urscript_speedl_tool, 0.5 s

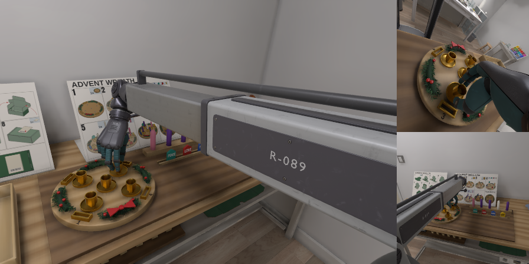R -217 422 604, -2 100 1, -10 0 -99, 35, tips 15 23 122, 24 73 123, 6 73 123, -8 31 78, -18 32 70. Base. Camera 493, 4 43 90, 100 -10 0

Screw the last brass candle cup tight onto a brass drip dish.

speedl(in_tool([0.001, 0.000, 0.001, 0.00, 0.00, 0.00]), a=5)
rq_move(190)
set_thumb([0.000, 0.010, 0.000])
set_index([-0.001, -0.012, 0.002])
set_middle([0.000, -0.012, 0.000])
set_ring([0.000, 0.000, 0.000])
set_little([0.000, 0.000, 0.000])
set_base([0.000, 0.000, 0.000])
